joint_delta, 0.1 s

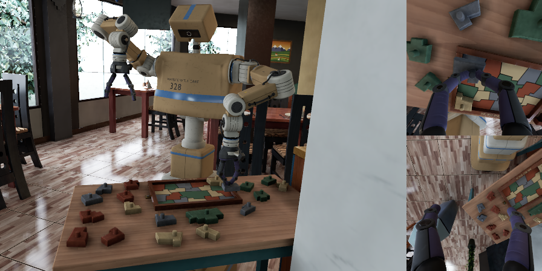R joints 131 24 -104 106 -84 35 79, 359 -197 1089, 0 0 -100, 0 100 0, 126, tips 0 -74 146, 0 74 147. L joints 87 45 -110 102 -68 -8 -70, 361 324 803, 0 1 -100, 82 -58 0, 8, tips 0 9 145, 0 -16 146. Torso joints 501. Base. Camera 1466 684 1261, -89 -38 -23, -41 91 5

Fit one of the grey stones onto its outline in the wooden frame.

R500501501501500500501500 L486485502485513491506492t500488494i500519492 B500500500
